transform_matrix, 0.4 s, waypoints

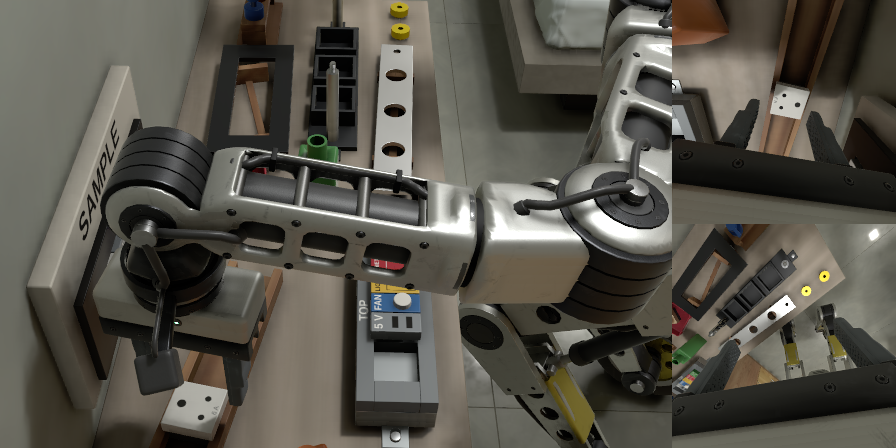R 396 78 264, 0 0 -100, 0 -100 0, 110. L 273 652 70, 0 0 -100, 96 27 0, 56. Base. Camera -1 932 627, 33 -62 -71, -88 -48 1
right matrix: 1.000 0.000 0.001 0.396 0.000 -1.000 0.001 0.078 0.001 -0.001 -1.000 0.264; gripper: 0.110
left matrix: -0.273 0.962 0.004 0.273 0.962 0.273 -0.003 0.652 -0.004 0.004 -1.000 0.070; gripper: 0.056
base: 0.000 0.000 0.000

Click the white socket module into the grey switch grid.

right matrix: 1.000 0.000 0.000 0.396 0.000 -1.000 0.001 0.078 0.000 -0.001 -1.000 0.265
left matrix: -0.266 0.964 -0.003 0.280 0.964 0.266 -0.003 0.655 -0.002 -0.003 -1.000 0.035
